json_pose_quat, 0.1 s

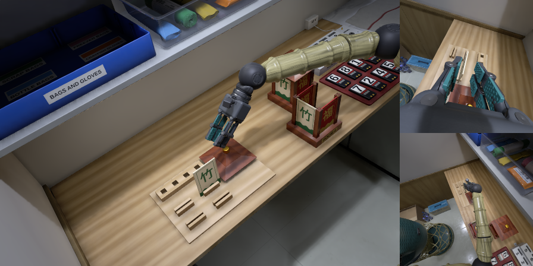R 753 244 1117, -2 77 -64, 100 -1 -4, 30. Camera 133 641 1901, 62 -34 -71, -61 -77 -17
{"arm": {"position": [0.753, 0.244, 1.117], "rotation": [0.311, -0.651, -0.630, -0.287], "gripper": 0.030}}

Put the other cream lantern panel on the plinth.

{"arm": {"position": [0.755, 0.279, 1.095], "rotation": [0.310, -0.651, -0.629, -0.290]}}
